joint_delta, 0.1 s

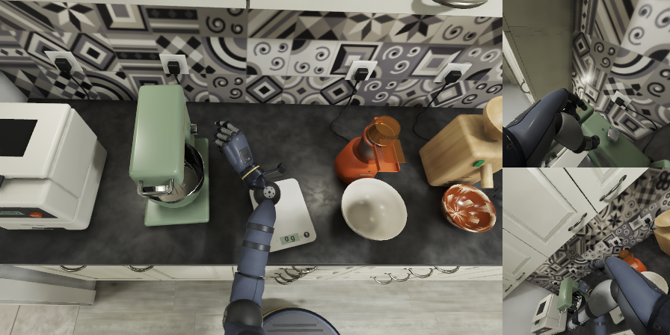R joints 110 44 -39 140 -99 89 -24, 332 -42 599, 29 93 -23, 93 -33 -15, 96, tips 15 -12 123, 21 106 124, 4 106 125, -13 107 122, -28 104 102. L joints 27 7 -14 78 -85 -50 66, 709 335 199, 58 73 -36, -47 -6 -88, 37, tips 15 -11 125, 15 -82 125, 6 -44 75, -10 -41 66, -21 -39 60. Torso joints 828. Camera 258 268 895, 45 -4 -89, 0 -100 4

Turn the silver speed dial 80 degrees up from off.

R499502502502501499500500 L579523427311435419636501t500500500i500500500m500500500r500500500l500500500
